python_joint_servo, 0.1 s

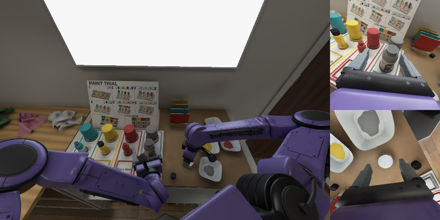R joints 111 85 44 140 -83 -87 53, 315 -280 63, 0 0 -100, -50 87 0, 77. L joints 103 -10 55 117 -117 -114 -9, 415 -95 139, 91 -19 -36, -21 -98 -1, 86. Torso joints 765. Base. Camera 123 -38 684, 63 -34 -70, -47 -88 0
right.servo_j([1.937, 1.482, 0.775, 2.452, -1.446, -1.520, 0.926])
right.gripper.move(0.077)
left.servo_j([1.798, -0.169, 0.959, 2.046, -2.039, -1.994, -0.154])
left.gripper.move(0.086)
torso.move(0.765)
base.move(0.000, 0.000, 0.000)

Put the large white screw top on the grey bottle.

right.servo_j([1.942, 1.481, 0.778, 2.453, -1.436, -1.529, 0.930])
left.servo_j([1.695, -0.229, 0.896, 1.973, -2.139, -1.966, -0.150])
torso.move(0.763)
